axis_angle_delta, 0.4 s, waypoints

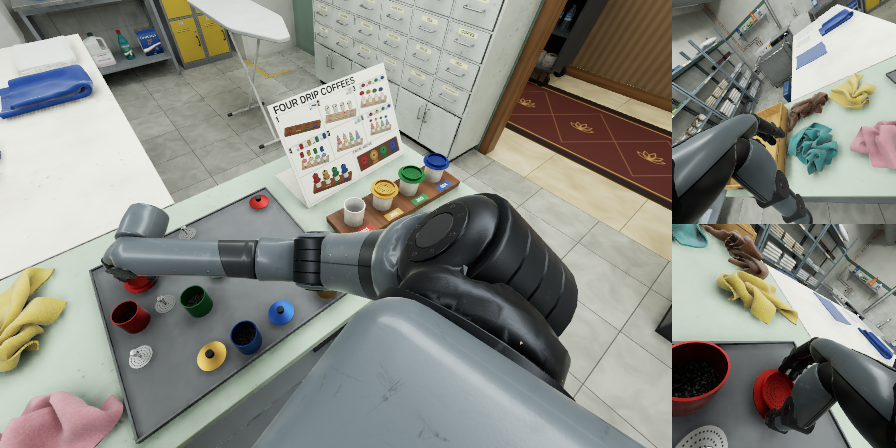R 689 -49 35, 2 2 -100, 89 45 3, 53, tips 16 11 124, 27 81 125, 6 80 124, -13 41 58. L 430 466 363, 0 0 -100, -98 -19 1, 96, tips 17 13 122, 29 -106 123, 6 -107 125, -18 -107 121. Base. Head -52 50. Camera 98 -60 659, 39 -50 -77, -79 -62 0

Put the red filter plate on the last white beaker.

right position: -2.7 -4.3 3.0; rotation: 0.00 0.00 -1.00 2.9; gripper: 3.9; thumb: 0.1 1.2 -0.1; index: 0.0 -0.7 0.0; middle: 0.0 -0.6 -0.1; ring: 0.0 0.0 0.0
left position: 0.0 0.0 0.0
base: 0.0 0.0 0.0
